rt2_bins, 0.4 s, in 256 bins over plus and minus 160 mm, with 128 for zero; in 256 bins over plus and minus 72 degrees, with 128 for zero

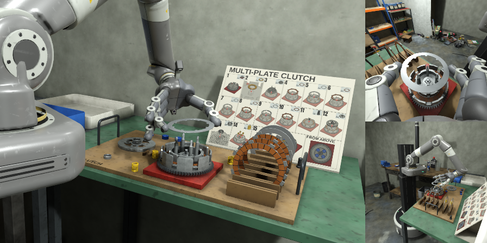R 498 43 144, -35 -86 -38, -91 41 -9, 116, tips 0 -73 176, 30 105 171, 0 66 178, -30 105 171. Camera -69 -545 360, 66 71 -25, 74 -66 7

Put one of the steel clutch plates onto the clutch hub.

0 125 130 117 129 136 132 87 128 128 128 128 128 128 128 128 128 128 128 128
